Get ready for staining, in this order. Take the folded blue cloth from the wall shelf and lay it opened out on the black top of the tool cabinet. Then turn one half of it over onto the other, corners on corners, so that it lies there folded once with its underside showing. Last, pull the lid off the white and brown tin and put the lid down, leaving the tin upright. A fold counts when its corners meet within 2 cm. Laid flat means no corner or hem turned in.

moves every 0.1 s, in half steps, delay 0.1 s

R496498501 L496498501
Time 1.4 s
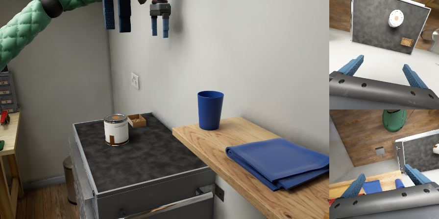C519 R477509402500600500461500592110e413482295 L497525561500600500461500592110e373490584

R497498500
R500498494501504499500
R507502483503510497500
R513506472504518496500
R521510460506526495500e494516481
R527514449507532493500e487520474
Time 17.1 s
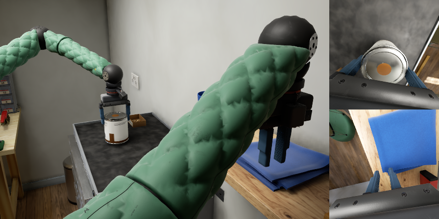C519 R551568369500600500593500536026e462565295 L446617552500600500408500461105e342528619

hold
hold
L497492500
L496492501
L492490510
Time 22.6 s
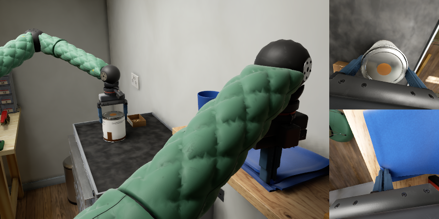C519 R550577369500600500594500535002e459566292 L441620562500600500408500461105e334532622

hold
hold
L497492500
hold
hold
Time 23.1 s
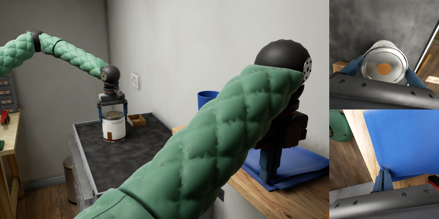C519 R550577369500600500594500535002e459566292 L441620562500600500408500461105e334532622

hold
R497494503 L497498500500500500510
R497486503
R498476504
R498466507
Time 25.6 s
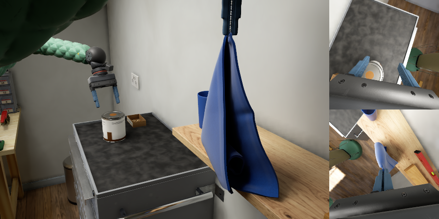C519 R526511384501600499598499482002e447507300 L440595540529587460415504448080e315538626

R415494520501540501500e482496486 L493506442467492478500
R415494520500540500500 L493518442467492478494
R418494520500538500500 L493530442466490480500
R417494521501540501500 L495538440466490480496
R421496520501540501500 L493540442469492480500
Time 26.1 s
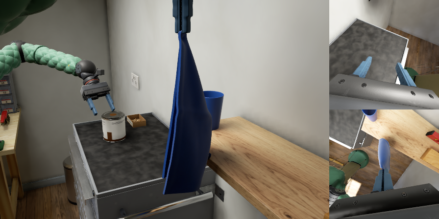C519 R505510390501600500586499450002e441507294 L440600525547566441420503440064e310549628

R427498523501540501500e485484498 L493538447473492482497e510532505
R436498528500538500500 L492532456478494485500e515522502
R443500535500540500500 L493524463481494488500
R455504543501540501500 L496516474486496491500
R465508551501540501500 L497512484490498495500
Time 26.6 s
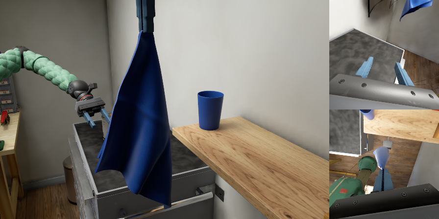C519 R490510398501600500564499423002e437503293 L438608515557547433424500435061e311555629

R473510554500540500500 L498504491
R480510556500540500500e505464536 L497500497499500499500
R481510557500540500500e505462539
R481510557501540499500e506462543
R481512560501540499500e508462544
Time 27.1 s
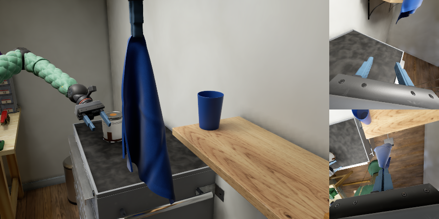C519 R485514412500600499533499405002e437494301 L438609514558545432424500435061e311556629

R483512559501540499500e522476545 L497498497
R483514559500540500500e533488546
R484514554501538501500
R484512554501538501500
R483510556501540499500
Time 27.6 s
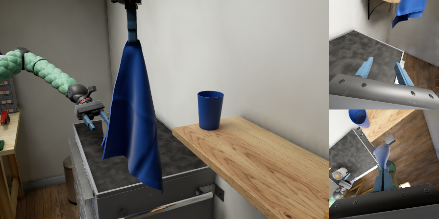C519 R482518428500600499498499400002e440488311 L439609514558545432424500435061e311556629

R480512556501540499500
R480512556501538499500e518476553
R481512557500540500500e528488555
R486512556500540500500e524484557
R487514557501542501500e514474560
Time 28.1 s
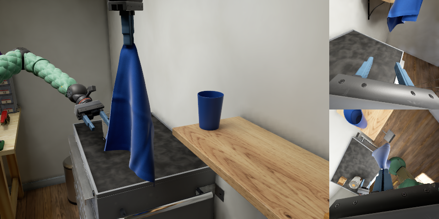C519 R478522443500600499464499407002e443482322 L438609514558545432424500435061e311557629

R484512557503540500500e505466560
R480512556501538499500e505470560
R482512554501538499500e518484559
R483514553500536500500e530498557
R486518553500534500500e527496559
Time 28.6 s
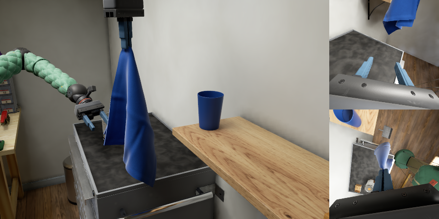C519 R474525458501600499435500424002e445476335 L438609514558545432424500435061e311556629

R487522552500528500500e517488560
R486522550501524499500e510484559
R485526546503518500500e511488554
R486530542501514501500
R488534535500510500500
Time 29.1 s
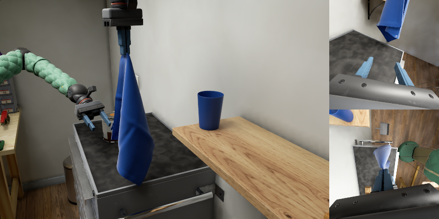C519 R471532472500600499421500438002e447472347 L438609514558545432424500435061e311556629

R493536528501506499500 L500498494
R495536521501504499500
R495534512
R497532505500502500500
R496528501
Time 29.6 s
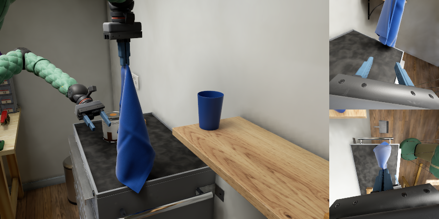C519 R470542478501600500419500441002e449473353 L439609514558545432424500435061e311556629

R497522497500502500500
R497516497
R499510496
R499504496
hold
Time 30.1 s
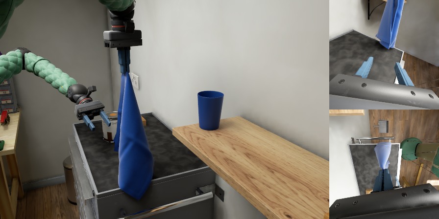C519 R470547478501600499419500442002e450474354 L438609514558545432424500435061e311556629

hold
hold
hold
hold
R500498494 L499498493
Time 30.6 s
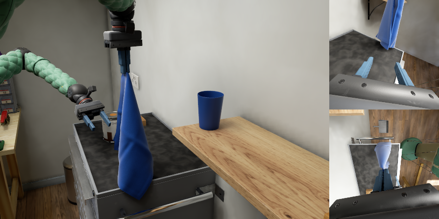C519 R470547478501600499419500442002e450474354 L438609514558545432424500435061e311556629

L499496490
hold
hold
L499498496
hold
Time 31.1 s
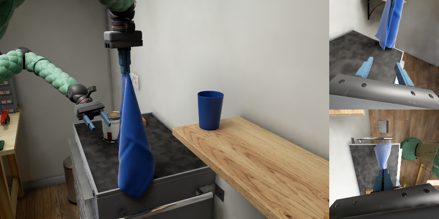C519 R470547478500600499419500442002e451474353 L439609514558545432424500435061e312556629

hold
hold
hold
hold
hold
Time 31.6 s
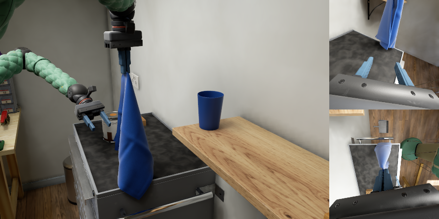C519 R470547478501600499419500442002e450474353 L439609514558545432424500435061e312556629

hold
hold
hold
hold
hold
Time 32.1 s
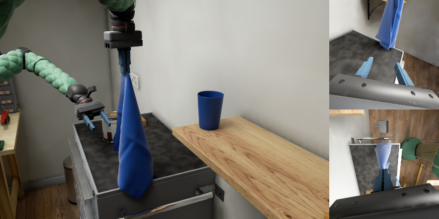C519 R470547478501600499419500442002e451474353 L439609514558545432424500435061e312556629

hold
hold
hold
hold
hold
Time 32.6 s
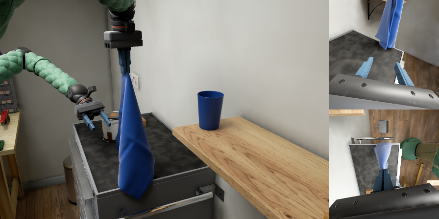C519 R470547478501600499419500442002e451474353 L439609514558545432424500435061e312556629

hold
hold
L504502486500496500497
L508506476500494500500e537488499
L512508468500492500500e547498498
R499498496 L513510464501490501496e547526501
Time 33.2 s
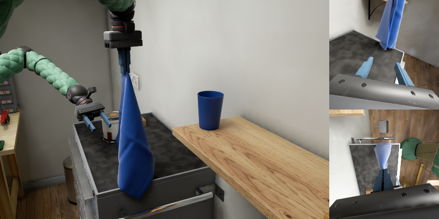C519 R470547478501600499419500442002e450474353 L440610511560545434426500433058e317554628

Re505500512 L515510463500490500500e550544501
L518512460500490500496e554552500
L521514454500488500500e564560496
Re509504510 L525518448500486500500e574568493
Re509502510 L528518448500484500500e577570490
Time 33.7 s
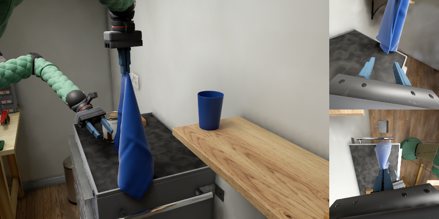C519 R470547478501600499419500442002e450474353 L445614502565546440433500426052e330568628

L533518447500486497500e580566484
L534524451500490497500
L535520458
L531518469500498500500
L527516476
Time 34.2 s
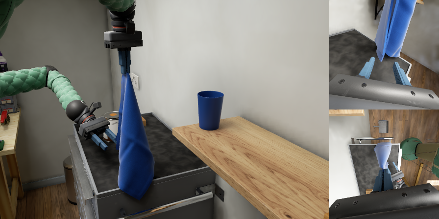C519 R470547478500600499419500442002e450473354 L454619490571545446439500421052e348582624

L522512480
L515508484
L509506489
hold
hold
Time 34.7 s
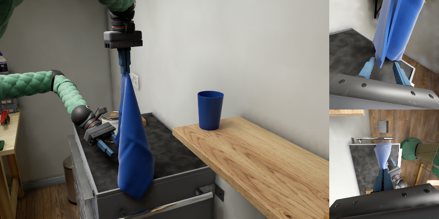C519 R470547477501600499419500442002e450473354 L459623487571545446439500421052e353585622

hold
hold
hold
L499498499
hold
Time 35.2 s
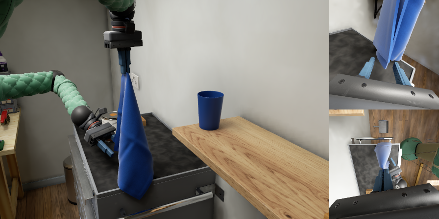C519 R470547478500600499419500442002e450473354 L459623487571545446439500421052e353585622

hold
hold
hold
hold
L500496497500500500460
L500496497500500500460
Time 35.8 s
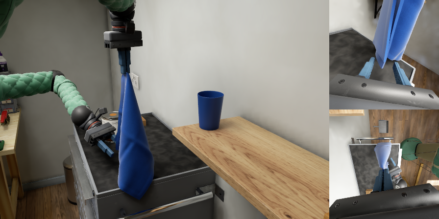C519 R470547478501600499419500442002e450473354 L458623487571545446439500421052e353585622

L497498497500500500460
L497498497500500500460e506494497
L497498497500500500474e506494497
Le506496497
hold
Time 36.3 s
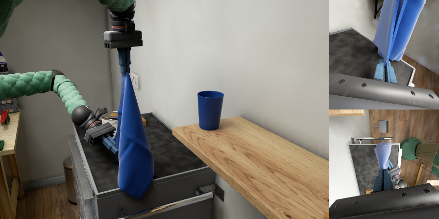C519 R470547478501600499419500442002e450473354 L458622487571545446439500421003e353584622

hold
hold
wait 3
R500498497500498500500 L500494503503500500500
R502498496501494499500 L499488511507500502500
R506500497500486497500 L499482525511502503500
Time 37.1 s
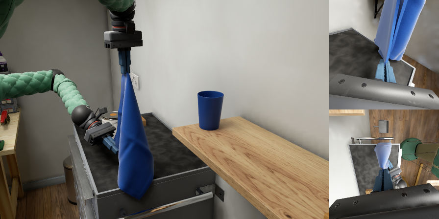C519 R470547478501600499420500440002e450473354 L459622488571546446439501421003e352582622

R509500498497480494500 L495474537517504507500
R513502499498474491500e512508519 L494466554522506510500e477412510
R516504499499468490500e519516512 L495460563526508511500e473406508
R518506500499464490500e523522511 L495456569529508511500
R521506500496462490500 L498452572530508513500
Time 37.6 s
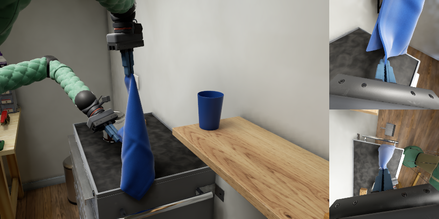C519 R474549478508600499437504422002e453476354 L458614503564561453435511425003e345561625

R528504502498462489500 L503450572530508513500
R534504505498464489500 L510446574530508513500
R539506508499464490500 L517440576530506513500
R545504511496464490500 L524434575529506511500
R549504513496464490500 L531430577529508511500e508448488
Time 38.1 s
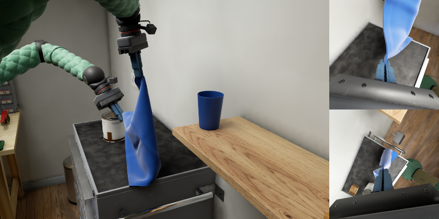C519 R483550480517599500465506406002e457480356 L461600522554578467428522434003e338544624

R553504514498464489500 L537426577531508510500e518448484
R553504514499466490500 L539426573531508510500e525450483
R555504513499466490500 L539428570528506510500e531456480
R560502516499466490500 L547428568528506510500
R566504519496466490500 L555428567528506510500
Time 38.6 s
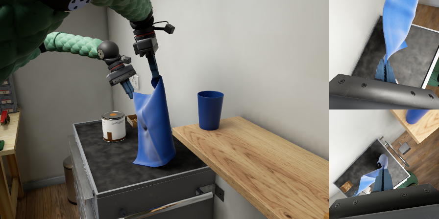C519 R498552485524597504496505400002e463486358 L472582542544588484422529445003e342531620

R570502524498468491500e528528534 L562432560528506510500
R572504527499468490500e529530536 L568434555528506510500
R575504527499468490500e531534534 L572436551528506510500
R574506522499468490500e532536536 L573436548526506508500
R566510519499472490500 L564450542524506508500
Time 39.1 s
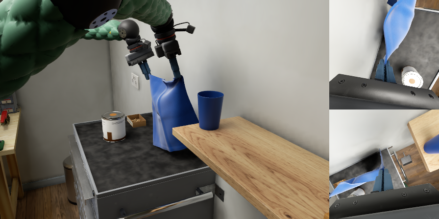C519 R517554492529595509524502403002e468492364 L489566557535594503416533457003e356519612

R549518515499476493500 L549468534519506507500
R525532507500482494500 L527494521515504505500
R506544500500486497500 L509516510513502502500e530500486
R484554488 L486540496e514510498
R464560481503496503500 L468554486e502522509
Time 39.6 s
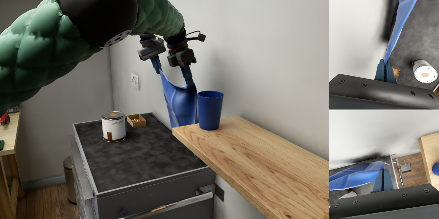C519 R523564494531594513538500408002e472498364 L496567562532594513413534463003e362516608

R450566475503498506500 L452562479499500501500e495530515
R442570471504498510500 L443566473e491528516
R438568470502498511500 L438566470500502503500
R434566468504498513500 L435566467500502503500
R432566467504498513500e514536477 L434564465
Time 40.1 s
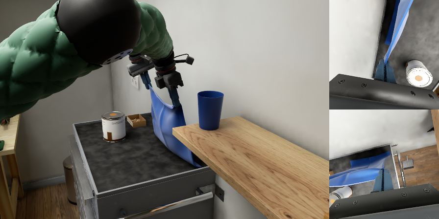C519 R509582487524596516539505408002e475504355 L482584556531594513413533464003e355521613

R432568467505498514500e514536477 L432566467498500504500
R432566467505498514500 L432564467
R432564467505498514500 L434564468
R432566467504498513500 L432564467499500501500
R432568467505498512500 L430566466498500504500e489524512
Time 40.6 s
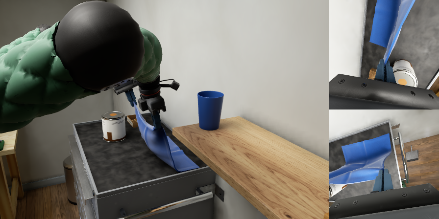C519 R492600480513597520540513409002e476512347 L465601548529595512412531463003e349528617

R432566467505498512500e511540479 L431564468
R432568467505498514500e512540481 L432564467
R434564468505498514500 L434562468498500504500
R431566468504498513500 L431566468
R431566468505498512500 L431566468
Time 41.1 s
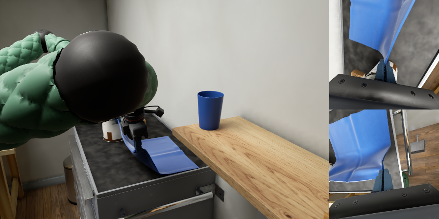C519 R475617472502597524539521410002e478521340 L447618540526596511412529463003e346534620

R434564468505498512500 L432564467500502503500
R434564468504498513500e511546485 L434562468498502504500e505530506
R437562468504500513500e509542489 L437560468e507528505
R443552473505500512500e508540490 L445552474e508526503
R454542479505498509500 L454542479499500501500
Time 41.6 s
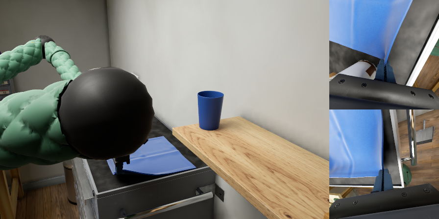C519 R458634464492596527537528412002e480532335 L431635533525596510411527463003e345542622

R468526486503498506500 L468528486
R479518489 L479516489500500503500
R489508494500500503500 L489506494
hold
hold
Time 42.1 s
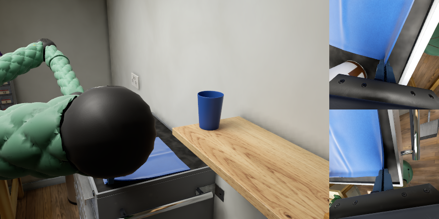C519 R454639462488595528537530412002e480535333 L427639531524597510411526463003e345545623

hold
hold
hold
R497498500
L499498499
R497498500
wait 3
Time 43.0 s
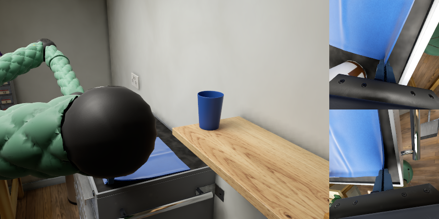C519 R454639463488595528537530412002e481535334 L427639531524597510411526463003e345545623

R499496499501500499510 L497496497500500500510
R500496497501500499511 L495496497500500500517
R502496493 L490496495
R502494490500500500508 L488494495500500500520
R501488489 L486488494
R500480492500498500503 L488480492500500500505
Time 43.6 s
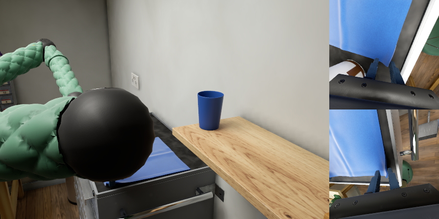C519 R455637461489595528537530412022e480535331 L425638530524597510411526463031e344544623

R499474496499492499500 L490474495
R497472497497484497500 L495470497499500501500
R496478501497474494500e502488514 L496476498498500504500e503484497
R494484503499468493500e504492523 L499484499498500507500
R494492503496462493500e510496523 L499492499498500507500
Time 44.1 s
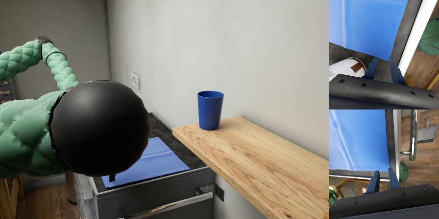C519 R454632461487596525552528419025e479532332 L424633530521597509410523462036e343541623

R496496501496462493503e510498526 L499494499497500505500
R494496503496462493500 L499494499497500505500
R493496501498462491504 L496494498497500505500
R493496501498462491500 L496496498497500505500
R494496500496460493500 L499494499500500506500
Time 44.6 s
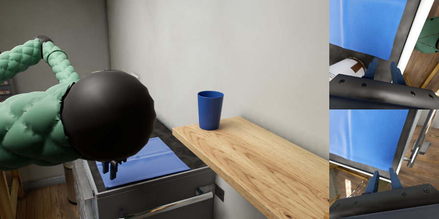C519 R453632462487598517578521441029e480531337 L423632530516598506409517462036e343541623

R496496501496460493500e510496529 L500494497498500507500
R496496501498462491500 L500494497497500505500
R497496503498462491503 L499496499497500505500
R496496501496462493500 L496496498497500505500
R496496501496462493500e508498527 L497494497498500507500
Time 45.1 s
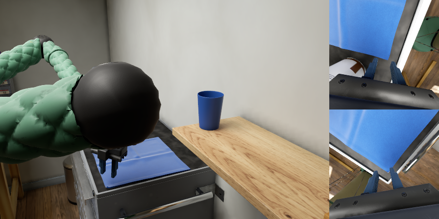C519 R453631463489599510595514471032e482529343 L423632530511599504408511462036e343540622

R496496501498462491500 L499494499500500506500
R496496501498462491500 L500494497498500504500
R496496501496462493500e507494529 L500496497497500505500
R496496501496460493503 L499494499497500505500
R497496503496460490500 L497494497498500507500
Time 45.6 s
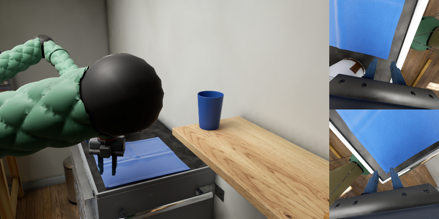C519 R452631464493600504600506505032e483526349 L424631530506600502408506461036e344540622

R496496501498462491500 L497494497498500507500
R497494500496464493504 L499496496497500505500
R497496500497468494500e503496521 L500496497498500504500
R497498500497474494500 L499496499498500504500
R499498499499482496500
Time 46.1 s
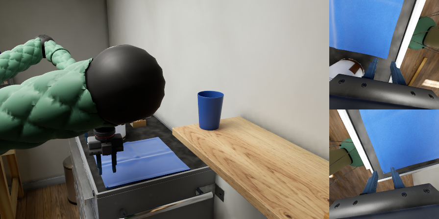C519 R451630464499600500594501534036e483524354 L424631530501600500408501461036e345540622

R499496499500490497500 L497496497
hold
hold
hold
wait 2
R499508493500500500488 L499506496500500500488
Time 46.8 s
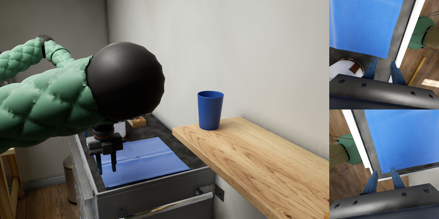C519 R451630465500600500592500538036e483524354 L423630530501600500408500461036e345540622

R498518489 L499518493
R498532483 L498532489e527510494
R498540480 L499540487
R497540481 L498538489
R496534487 L498532491
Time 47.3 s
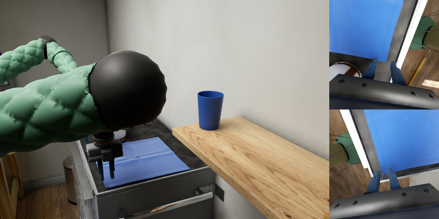C519 R451638462500600500592500538024e485529353 L423638528500600500408500461030e349542621

R498522491e505514509 L497520494
R499510496 L497510497
L499502499
hold
R499500499
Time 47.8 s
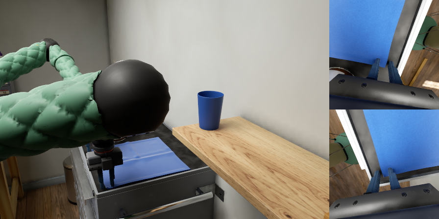C519 R451642460501600500592500538024e485530353 L423642528501600500408501461024e350544621

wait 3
L497500497
R499502499
hold
hold
R499500499500500500476 L499500499501500501476
hold
hold
